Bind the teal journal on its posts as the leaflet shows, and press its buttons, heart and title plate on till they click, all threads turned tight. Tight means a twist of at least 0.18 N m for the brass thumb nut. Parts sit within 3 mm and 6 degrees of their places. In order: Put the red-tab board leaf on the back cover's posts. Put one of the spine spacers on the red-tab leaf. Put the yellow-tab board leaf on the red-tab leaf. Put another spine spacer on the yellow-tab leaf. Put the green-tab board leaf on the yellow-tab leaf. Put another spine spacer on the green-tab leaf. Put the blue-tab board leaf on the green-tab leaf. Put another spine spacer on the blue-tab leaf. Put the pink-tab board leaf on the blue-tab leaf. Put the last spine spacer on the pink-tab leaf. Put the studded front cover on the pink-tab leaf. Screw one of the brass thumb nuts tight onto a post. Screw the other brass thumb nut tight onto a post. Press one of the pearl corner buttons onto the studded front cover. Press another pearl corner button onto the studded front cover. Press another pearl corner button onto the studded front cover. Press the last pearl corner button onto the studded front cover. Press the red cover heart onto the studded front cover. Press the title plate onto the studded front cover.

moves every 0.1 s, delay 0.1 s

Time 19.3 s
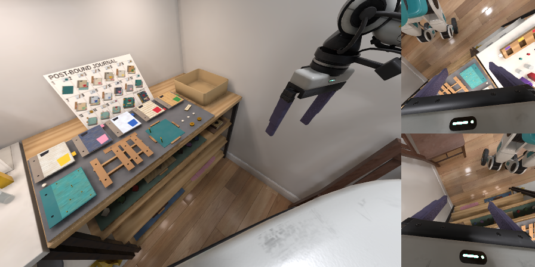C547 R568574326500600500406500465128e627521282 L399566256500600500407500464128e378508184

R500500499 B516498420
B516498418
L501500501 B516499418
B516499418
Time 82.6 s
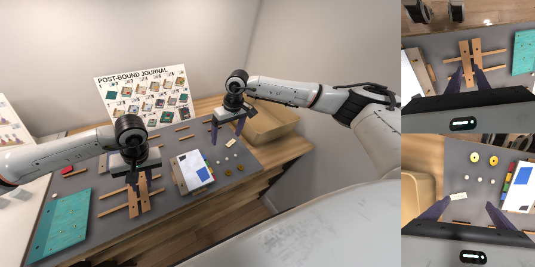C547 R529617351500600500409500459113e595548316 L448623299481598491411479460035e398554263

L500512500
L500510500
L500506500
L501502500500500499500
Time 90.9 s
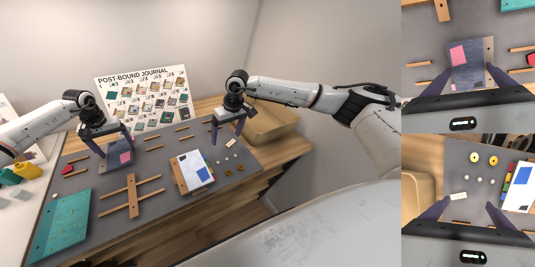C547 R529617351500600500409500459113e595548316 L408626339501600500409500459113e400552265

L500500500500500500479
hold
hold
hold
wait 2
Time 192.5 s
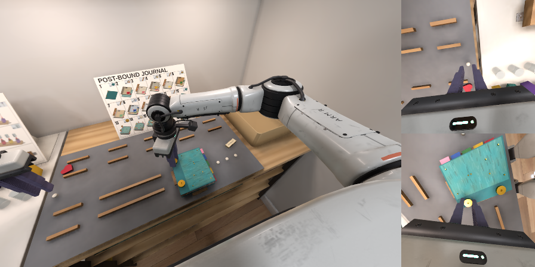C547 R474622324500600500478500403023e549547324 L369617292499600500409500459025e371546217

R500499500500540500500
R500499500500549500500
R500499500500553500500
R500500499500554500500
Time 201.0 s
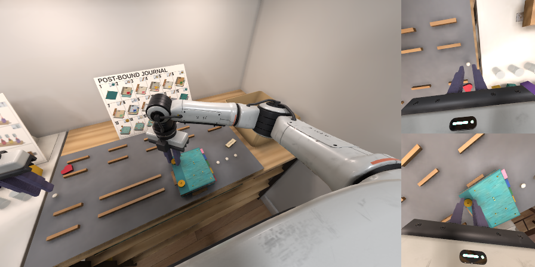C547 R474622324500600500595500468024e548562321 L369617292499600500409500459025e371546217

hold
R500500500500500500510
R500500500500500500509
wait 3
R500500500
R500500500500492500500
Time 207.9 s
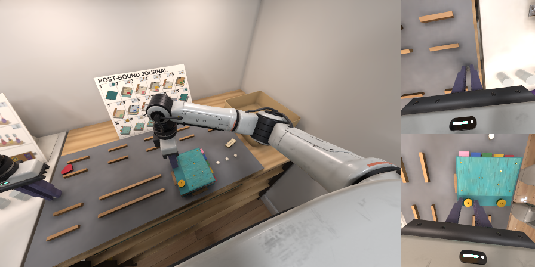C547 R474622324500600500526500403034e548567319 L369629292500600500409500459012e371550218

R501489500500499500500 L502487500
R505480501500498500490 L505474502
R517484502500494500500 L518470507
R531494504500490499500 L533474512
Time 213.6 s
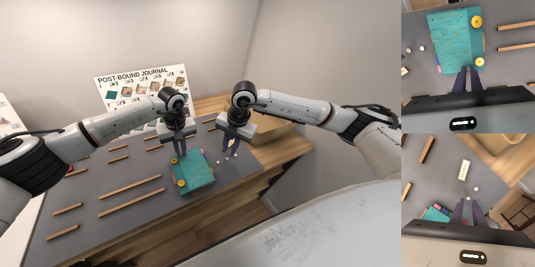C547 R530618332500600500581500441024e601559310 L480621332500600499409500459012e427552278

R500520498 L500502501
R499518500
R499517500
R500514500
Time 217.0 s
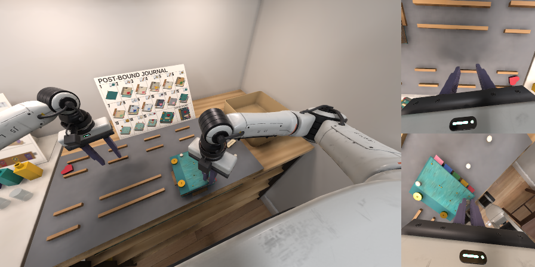C547 R508618303500600500583500445013e581563318 L406617322501600500419500442048e384549249

L449501494500496501500
L449501494500496500500
L449501494500496500500
L450501494500496501500
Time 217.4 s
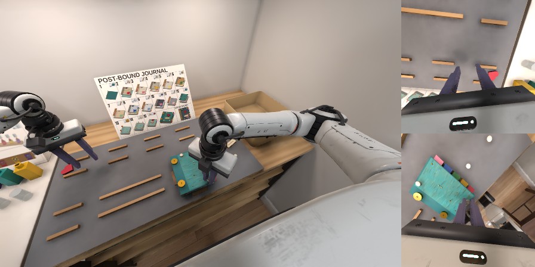C547 R508618303500600500583500445013e581563318 L383617319501600500422500437048e381548244

L454501495500496501500
L463500496501497501500
L474500497501498501500
L487500499
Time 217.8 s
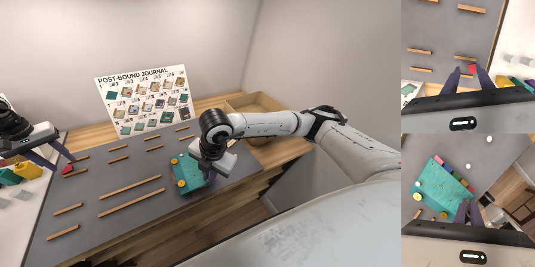C547 R508618303500600500583500445013e581563318 L365617317501600500426501433048e380547243

L497500500
hold
hold
R504503505
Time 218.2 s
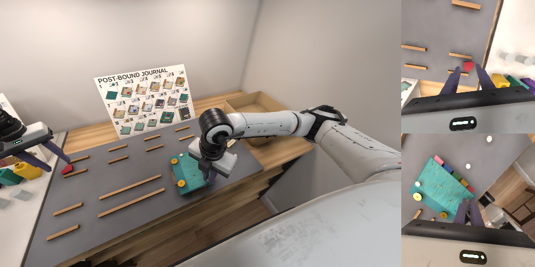C547 R508618303500600500583500445013e581563318 L363617317500600500426500433048e380547243

R507505509
R505504507
R502502503
R500503500
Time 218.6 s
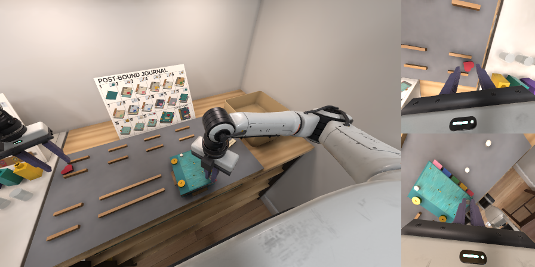C547 R510620306500600500583500444013e584563317 L363617317500600500426500433048e380547243

R500504499
R500505500
R500506500
R500508500
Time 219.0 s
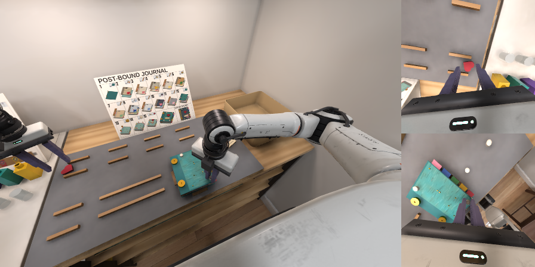C547 R510622306500600500583500445013e584564316 L363617317500600500426500433048e380547243

R500511500
R500511500499500500500
R500509500
R500504500
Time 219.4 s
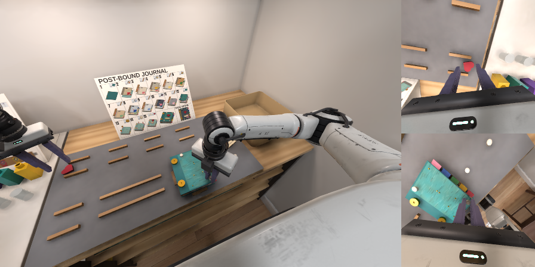C547 R510623307500600500583500445013e584565316 L363617317500600500426500433048e380547244

R500498499
R500496500
R500495500
hold
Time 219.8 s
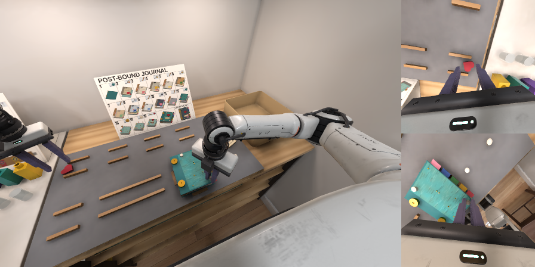C547 R511622306500600500583500444013e584564316 L363617317500600500426500433048e380547243

hold
R500499500
hold
hold
hold
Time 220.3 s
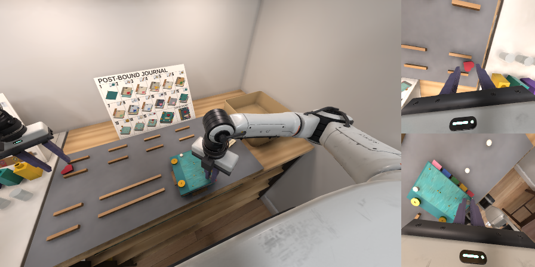C547 R510621306500600500583500445013e584564316 L363617317500600500426500433048e380547243

hold
hold
hold
R500499499
hold
R500499500
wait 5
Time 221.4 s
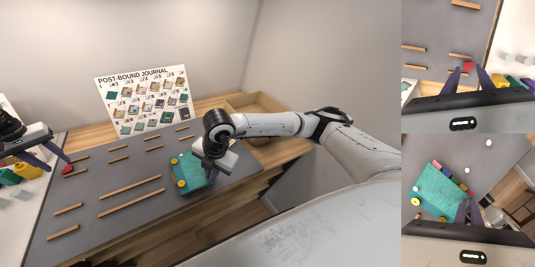C547 R510621306500600500583500445013e584564317 L363617317500600500426500433048e380547243

hold
R499496499
R497493497
R495495494
R495499493
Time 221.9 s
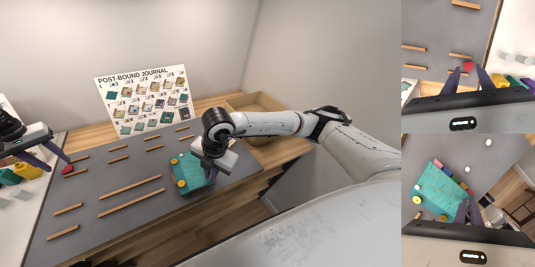C547 R509619305500600500583500445013e582563317 L363617317500600500426500433048e380547243

R497500495
hold
hold
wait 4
R504503505
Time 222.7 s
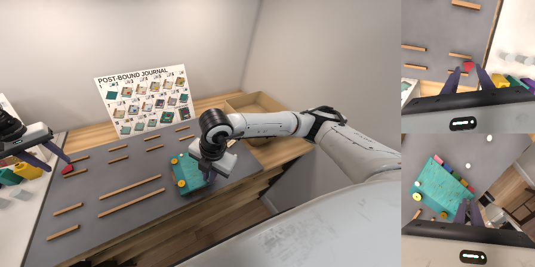C547 R509619303500600500583500445013e581564317 L363617317500600500426500433048e380547243

R507505510
R505504507
R502502502
R500503500 L499500500
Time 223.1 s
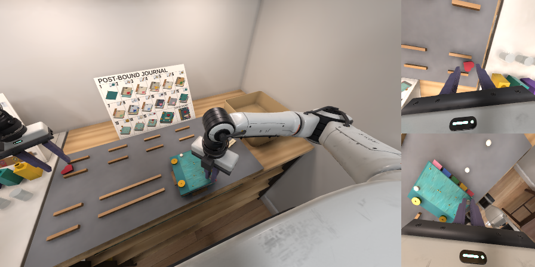C547 R510620306500600500583500444013e584564316 L363617317500600500426500433048e380547243

R500504500
R500504500
R500503500500500500512
hold
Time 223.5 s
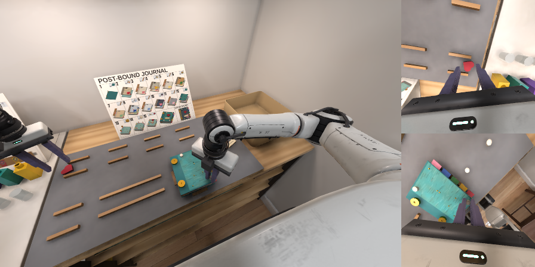C547 R511622306500600500583500445013e584564316 L363617317500600500426500433048e380547243

hold
hold
hold
R500498500
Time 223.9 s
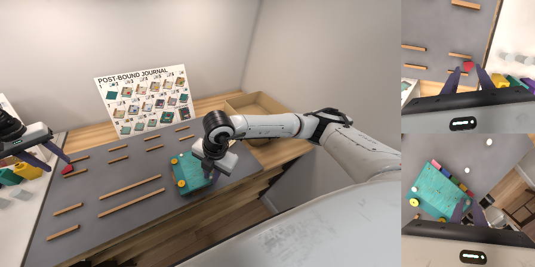C547 R511622306500600500583500444025e584564316 L363617317500600500426500433048e380547243

R500497500500500500482
hold
hold
hold
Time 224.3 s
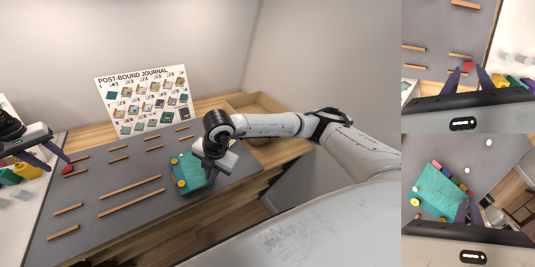C547 R511621306500600500583500444013e584564316 L363617317500600500426500433048e380547243

R500500500500500500494
R500502500500500500494
R500504500
R500507499
R500511499
hold
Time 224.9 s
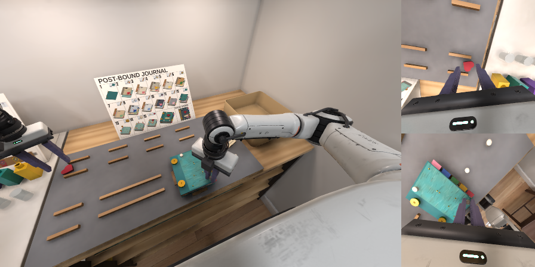C547 R510622306500600501583500444013e584565317 L363617317500600500426500433048e380547244

hold
R500504500
R500499500
R500497500
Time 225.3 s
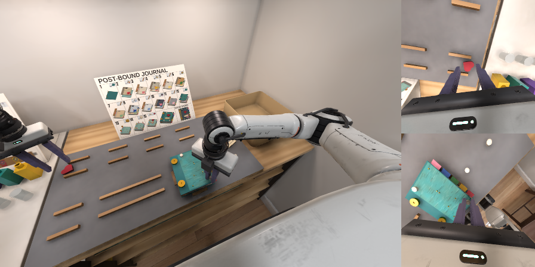C547 R511622306500600500583500444013e584564316 L363618317500600500426500433048e380547243

R500495500
hold
hold
hold
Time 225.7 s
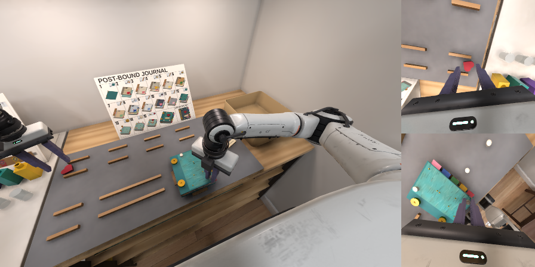C547 R511621306500600500583500444013e584564316 L363617317500600500426500433048e380547243

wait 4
R500501499
R500502499500500500511
R500502500
hold
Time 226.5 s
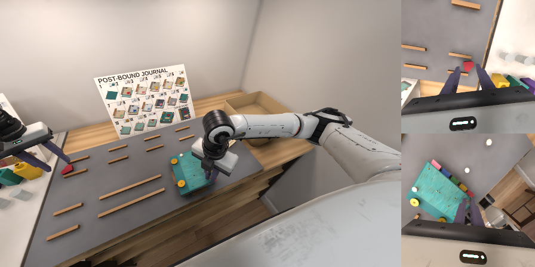C547 R510622306500600500583500444024e584564316 L363617317500600500426500433048e380547243

hold
R500498500
R501490501
R502482505500498500500
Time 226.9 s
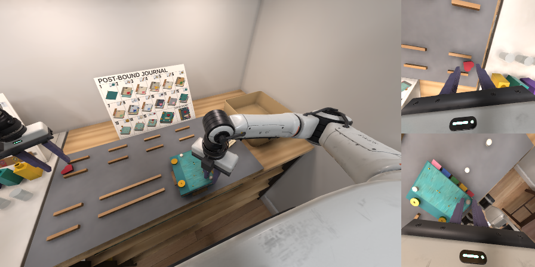C547 R511620306500600500583500444024e584564317 L363617317500600500426500433048e380547243

R507486516500495500500
R513495529500492500500
R516501537500489500500
R517503538500489500500
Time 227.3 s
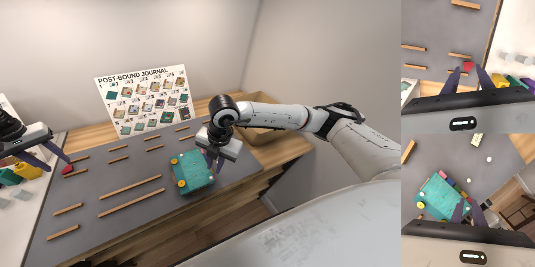C547 R515617317500600500589500455024e590560316 L363617317500600500426500433048e380547243

R514503532500491500500
R509502523501493500500
R505501512
hold
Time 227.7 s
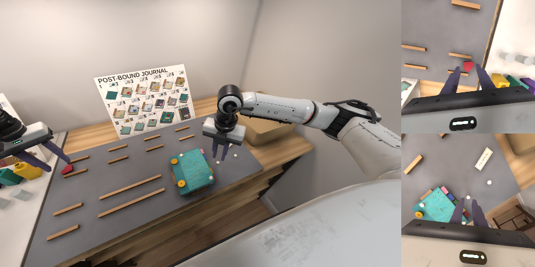C547 R520618328500600500593500464024e593558315 L363617317500600500426500433048e380547243

hold
R500501499500500500500
hold
R500500500
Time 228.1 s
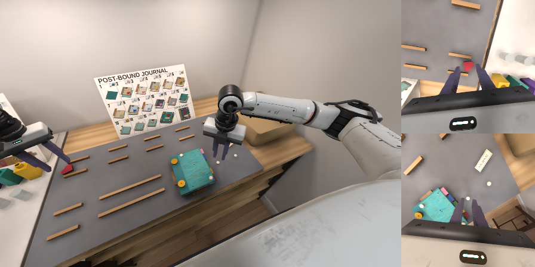C547 R520618328500600500593500464024e593558314 L363617317500600500426500433048e380547243

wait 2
R499509499
R499518498
R500520499
R500518499
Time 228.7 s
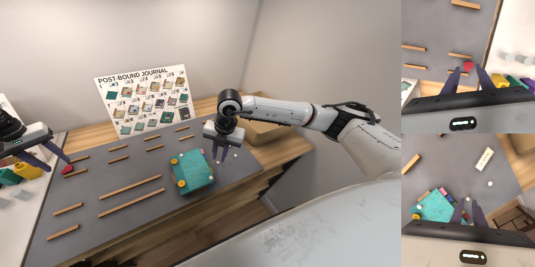C547 R520623327500600500593500464024e593560314 L363617317500600500426500433048e380547243

R499516499
R500513500
R500507500
R500503500
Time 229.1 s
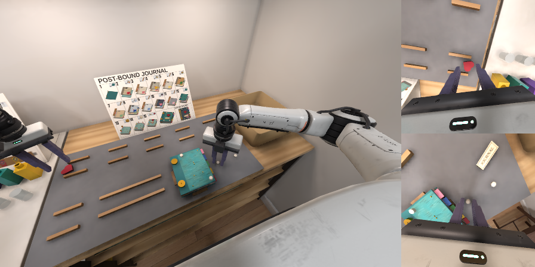C547 R520629327500600500593500464024e593562313 L363617317500600500426500433048e380547243

hold
R500500500500500500482
hold
hold
hold
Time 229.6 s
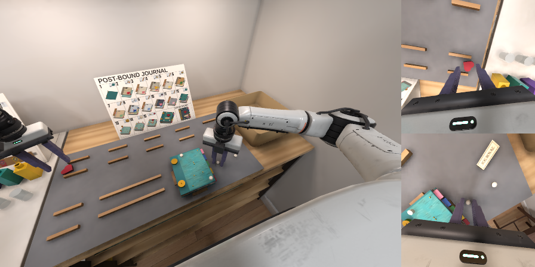C547 R520629327500600500593500464024e593563313 L363617317500600500426500433048e380547243

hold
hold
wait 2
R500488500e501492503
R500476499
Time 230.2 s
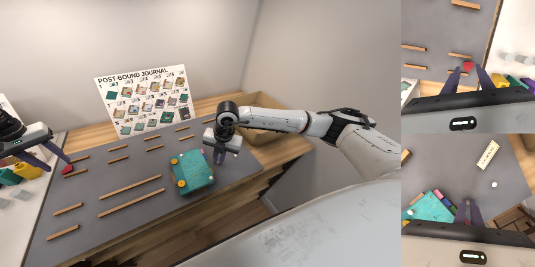C547 R520629327500600500593500464013e593561313 L363617317500600500426500433048e380547243

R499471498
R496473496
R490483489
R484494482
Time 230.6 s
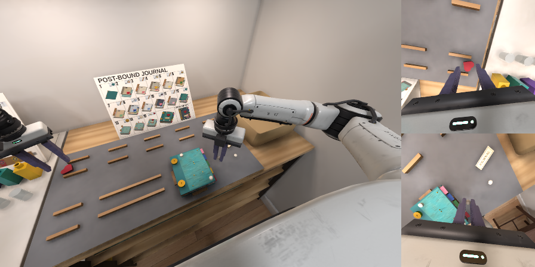C547 R518617326500600500593500464014e592557316 L363617317500600500426500433048e380547243

R477499474
R471500468
R468500464
R468500464
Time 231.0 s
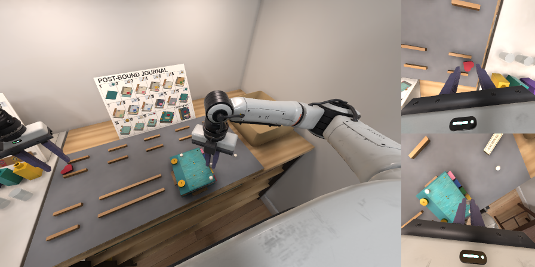C547 R509616315500600500593500464013e583560318 L363617317500600500426500433048e380547243

R470501466e464503507
R473502470e468495507
R480504478e475496504
R488505486499500501500e485502500
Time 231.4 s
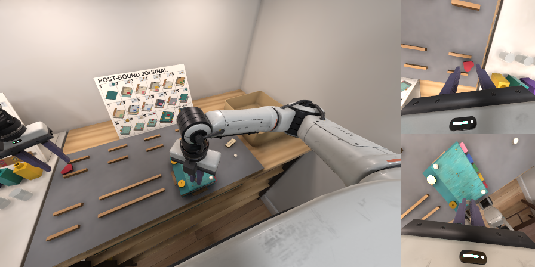C547 R495617299500600501593500464013e564561322 L363617317500600500426500433048e380547244

R494504493e494503499
Re499500500
R500500500
hold
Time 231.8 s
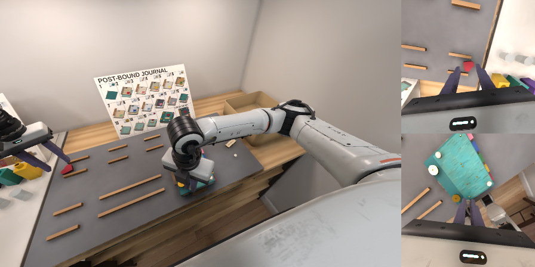C547 R493618296500600500593500464013e563561322 L363617317500600500426500433048e380547243

hold
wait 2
R503503505
R505506510
R504505508
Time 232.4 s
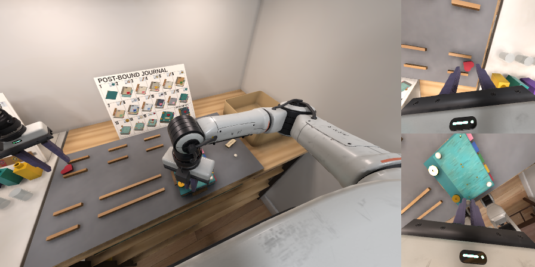C547 R493618297500600500593500464013e564561322 L363617317500600500426500433048e380547244

R501502502501500500500
R500502500
R500504500
R500506500
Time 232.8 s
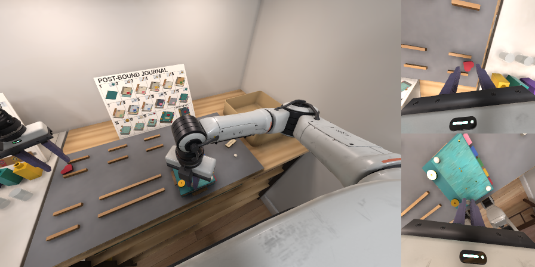C547 R494620299500600501593501464013e566562321 L363617317500600500426500433048e380547243

R500507500
R500508500
R500510500
hold
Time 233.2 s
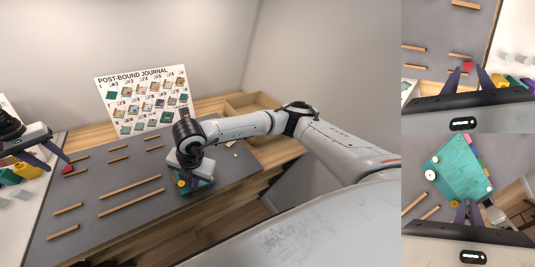C547 R494622300499600501593501464013e565563321 L363617317500600500426500433048e380547244

hold
R500505500
R500501500
R500498500
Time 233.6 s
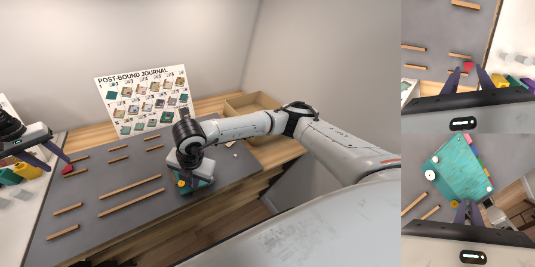C547 R494622299500600501593501464013e565562321 L363617317500600500426500433048e380547244

R500497500
R500496500
hold
hold
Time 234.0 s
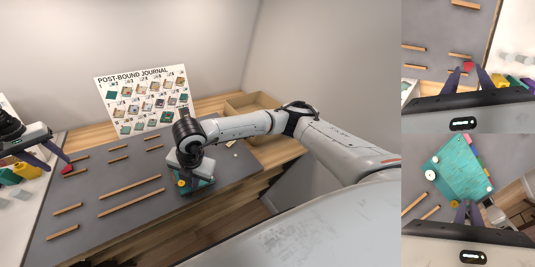C547 R494621299500600500593500464013e566562321 L363617317500600500426500433048e380547243

hold
R500499499
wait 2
R500500499
R500502499500500500511
hold
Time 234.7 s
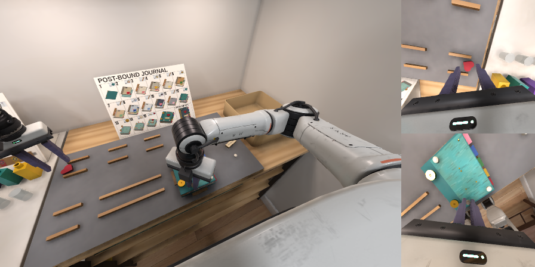C547 R494622299500600501593500464013e565562321 L363617317500600500426500433048e380547243

hold
hold
R500498501
R501490502
